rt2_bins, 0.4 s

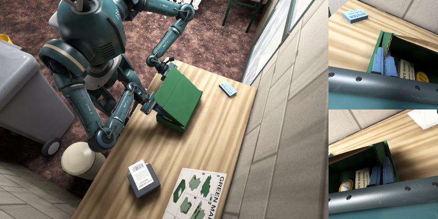R 423 -112 916, 91 -5 -41, -10 -99 -11, 3. L 431 106 914, 91 1 -41, 6 -99 11, 3. Base. Camera 586 -478 1783, -19 40 -90, 91 42 0

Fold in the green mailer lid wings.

0 124 128 117 129 104 128 196 124 128 117 129 102 126 196 128 128 128
